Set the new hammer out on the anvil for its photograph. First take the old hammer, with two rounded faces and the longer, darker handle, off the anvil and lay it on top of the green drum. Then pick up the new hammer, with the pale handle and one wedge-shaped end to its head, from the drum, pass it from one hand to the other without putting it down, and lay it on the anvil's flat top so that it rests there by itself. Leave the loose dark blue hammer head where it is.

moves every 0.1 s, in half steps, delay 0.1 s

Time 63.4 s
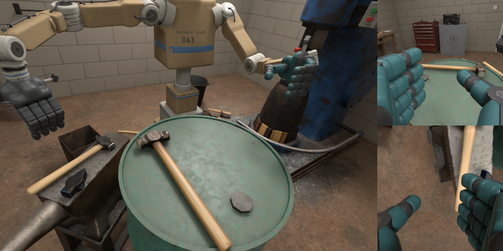C536 R371613392503600498587497451068t500452680i543546683m514546683r486546683l457546683e378532475 L586555403429508430430504571059t500544680i543459683m514459683r486459683l457459683e605578523

done
